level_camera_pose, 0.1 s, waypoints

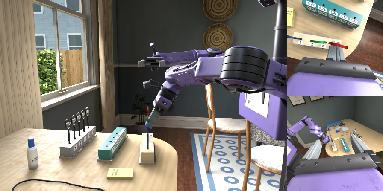R 34 53 1120, -26 7 -96, -96 1 26, 94. L 23 271 834, -49 87 0, 1 0 100, 4. Camera 364, 0 19 98, 100 0 0
R509513530474507404404501526094 L506568458451587500501500600004

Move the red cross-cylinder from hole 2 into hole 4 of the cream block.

L506569458451587500501500600000
